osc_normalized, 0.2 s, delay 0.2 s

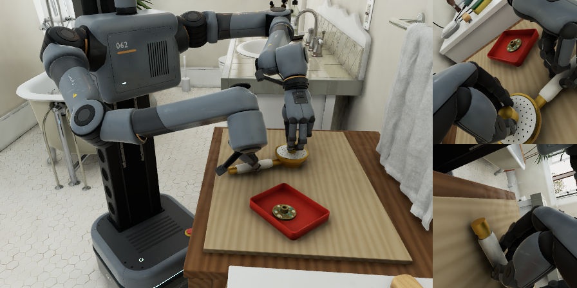R 552 53 33, 5 54 -84, -96 27 12, 15, tips 17 26 123, 25 59 125, 6 56 124, -14 43 56. L 593 152 73, 0 0 -100, -83 56 0, 16, tips 16 -30 123, 25 -62 125, 6 -64 124, -13 -40 59. Camera 1071 -498 490, -68 56 -47, 64 77 -1

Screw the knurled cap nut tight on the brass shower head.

[0.000, 0.000, 0.000, 0.000, 0.000, 0.000, 0.99, 0.000, 0.000, 0.000, 0.000, 0.000, 0.000, 0.000, 0.000, 0.000, 0.000, 0.000, 0.000, 0.001, 0.003, -0.001, -0.004, 0.000, -0.526, 0.97, 0.000, 0.000, 0.000, 0.000, -0.006, 0.004, 0.000, 0.000, 0.000, 0.000, 0.000, 0.000]
